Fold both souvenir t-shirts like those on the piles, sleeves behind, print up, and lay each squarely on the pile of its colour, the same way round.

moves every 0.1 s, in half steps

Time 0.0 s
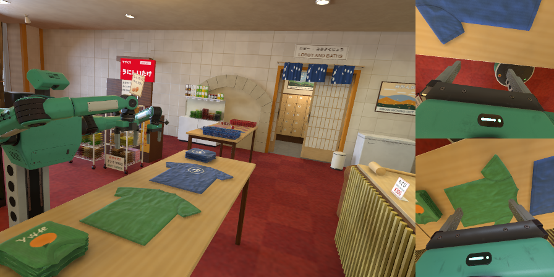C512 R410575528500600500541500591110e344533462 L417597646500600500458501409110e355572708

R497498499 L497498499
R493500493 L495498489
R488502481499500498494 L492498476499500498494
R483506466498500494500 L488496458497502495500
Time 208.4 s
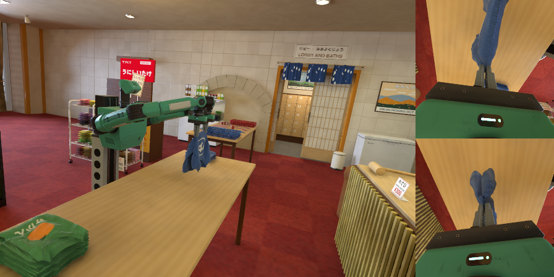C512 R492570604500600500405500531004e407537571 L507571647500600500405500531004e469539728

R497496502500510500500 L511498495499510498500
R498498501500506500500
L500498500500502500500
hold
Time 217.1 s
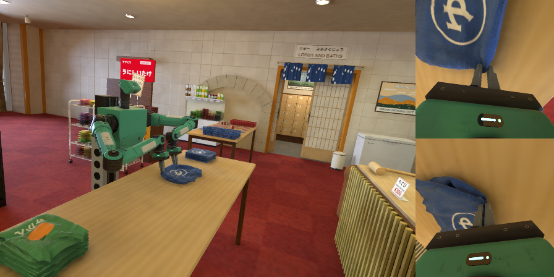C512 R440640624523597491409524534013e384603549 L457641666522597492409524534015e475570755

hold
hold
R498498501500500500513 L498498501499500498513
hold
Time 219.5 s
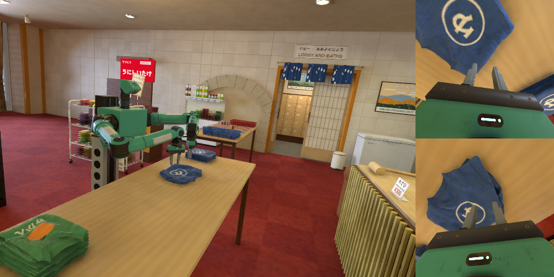C512 R462621609500600500417500444037e393584549 L483621659500600501478499598036e475562751

R542498481499468498500 L543498478499536498500
R540498482499468498500 L541498479499536498500
R540498482500468500500 L541498479500534500500
R540498482500466500500 L539498480500534500500e500500467
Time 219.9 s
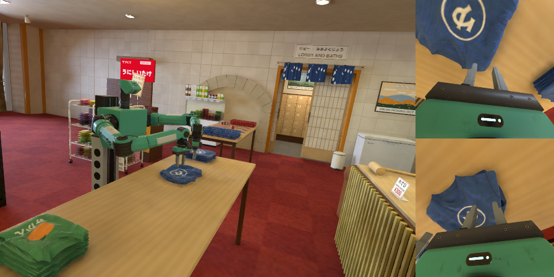C512 R472621605499600500433500426037e397583552 L493621654500600501504500600036e475563745

R539498483501466497500 L539498480499536498500
R535500485501470497500 L538498481499534498500
R535502485500474500500 L534502483500530500500
R537510488500476500500 L530510481500524500500
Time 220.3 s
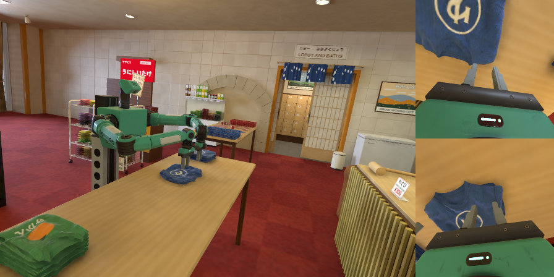C512 R480622601500600500451500413037e400581555 L501622650500600501528500596036e475564739

R535518492499478498500 L529520482499520498500
R527520495499484498500 L522522486499516498500
R519514497499490498500 L515516490500512500500
R509508499499494498500 L506506494
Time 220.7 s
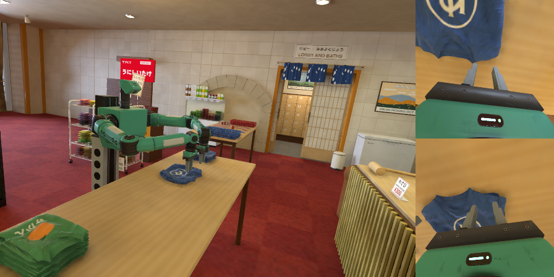C512 R486626600500600500461500408037e403582558 L506626647500600501538500592036e475566734

L501500497499502498500
hold
L499498503
hold
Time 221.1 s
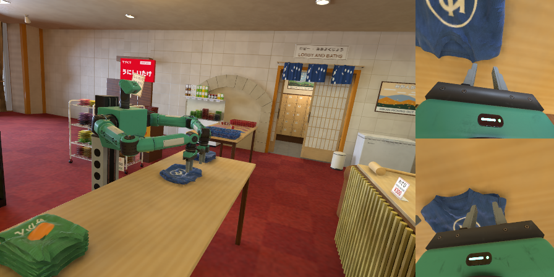C512 R486626600501600500461500408037e403582559 L506626646500600500539500592036e475567734

R502502503500504500500 L499504498500498500500
R506508506500508500500 L498508494500494500500
R509516511500512500500 L499518487500490500500
R514522515500516500500 L500524481500486500500
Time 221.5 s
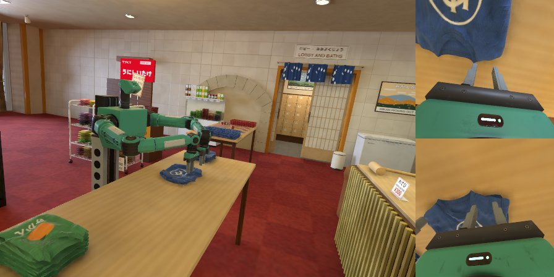C512 R488629602500600500455500411037e405583560 L506629644500600500534500594036e475568732

R517528515500520500500 L498528478500482500500e496516467
R517528515500524500497 L499528479500480500497e495514470
R514528515500524500500 L498530482500480500500e495514473
R512526511500524500500 L498530485500482500500
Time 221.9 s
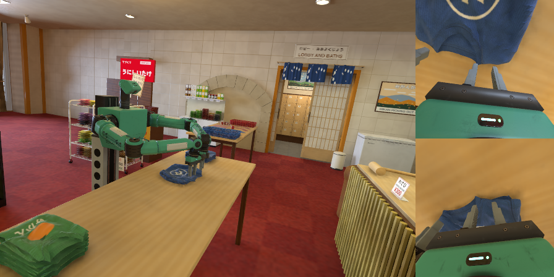C512 R492636605500600500440500420034e408586564 L507636640500600501519499598033e474571726

R508526509499524498500 L500528488499482498500
R504526507499524498500 L498526494499482498500
R502526503500516500500 L499524498500486500500
R498524501 L498524501
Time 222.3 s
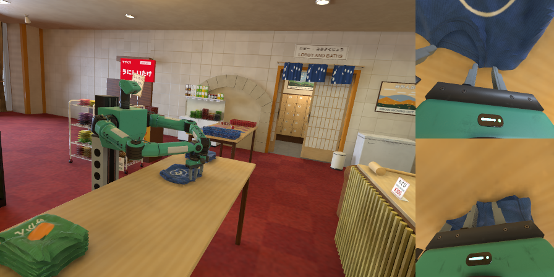C512 R493642605500600500430500429034e409590566 L507642638500600500508500600033e473574724

R498522501 L498524501
R498520501 L498522501
R498516501 L498516501
R498512501500500500497 L498510501
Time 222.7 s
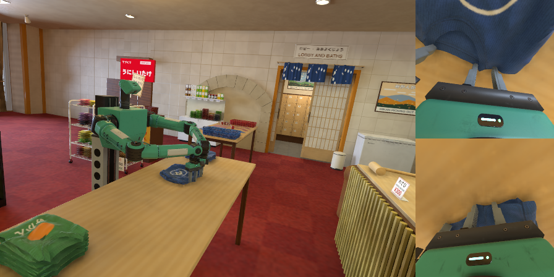C512 R493646605500600500430500429034e408592567 L507647638500600500508500600033e473577724

R498504501500500500509 L498504501
hold
hold
R498502501
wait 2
R498502501499500498493 L498500501500500500492
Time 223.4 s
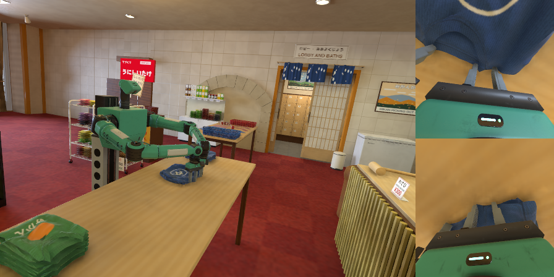C512 R493646605500600500430500429033e409592567 L507647638500600500508500600033e473577723

hold
L498502501
hold
R498502501500500500494 L498500501499500498495
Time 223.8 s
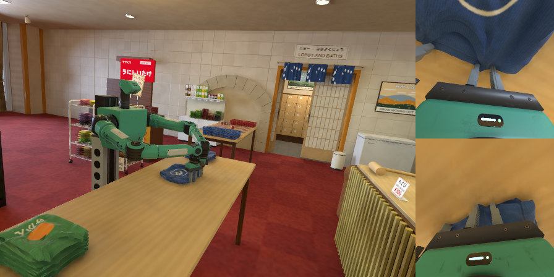C512 R493646605500600500430500429026e408592567 L507647638500600501508499600025e473578723

hold
hold
hold
R498502501500500500493 L498500501500500500493
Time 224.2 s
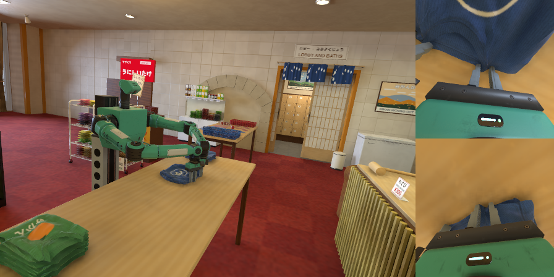C512 R493646605500600500430500429013e408592567 L507647638501600500508500600013e473578724

hold
hold
hold
R498502501500500500495 L498500501500500500495
hold
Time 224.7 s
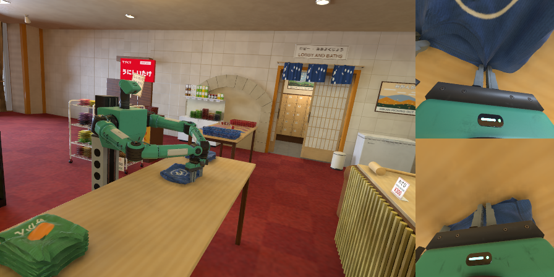C512 R493646606500600500430500429007e409592567 L507647638500600501509499600007e473578723

hold
hold
R497502499500500500495 L499500503500500500495
hold
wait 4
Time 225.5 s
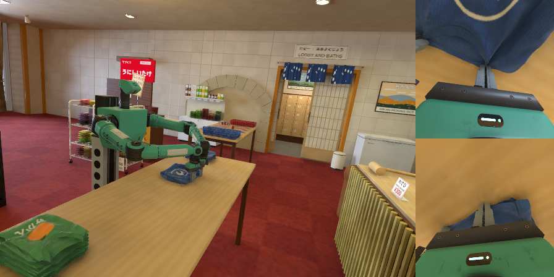C512 R493646606500600500430500429003e408592567 L507647638500600500509500600003e473578723

R496494500 L498492501
R496482500 L498480501
R496466500 L497464502
R494454502 L495454503
